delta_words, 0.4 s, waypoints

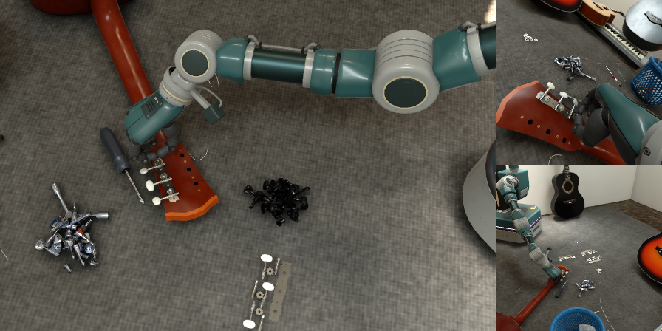R -90 959 512, 7 99 -16, -91 0 -41, 0, tips 18 37 107, 19 51 107, 7 45 63, -10 43 56, -21 42 51. Camera 1004, 7 88 46, 100 -8 0

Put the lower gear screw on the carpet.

R left 1 up 17 tipaway 0t500507495i501496498m500499500r500500501l500500500
